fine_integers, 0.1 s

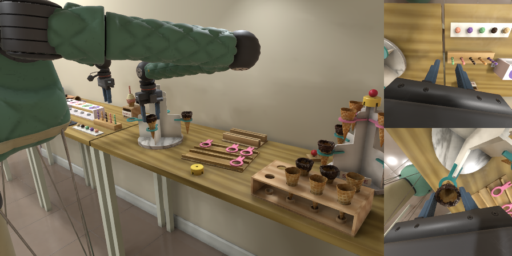R 567 56 166, -1 -1 -100, 98 -18 -1, 54. L 572 469 183, 0 0 -100, 9 100 0, 39. Base. Camera -132 -1004 555, 62 71 -33, 74 -67 -4
56667,5590,16613,24127,20110,-153,5416,57224,46950,18294,-1475,-31359,-45,3861,0,0,0

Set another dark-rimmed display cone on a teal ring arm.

56677,5597,14763,24130,20103,-106,5092,57210,46939,18302,-1475,-31361,-48,3862,-1,-1,0
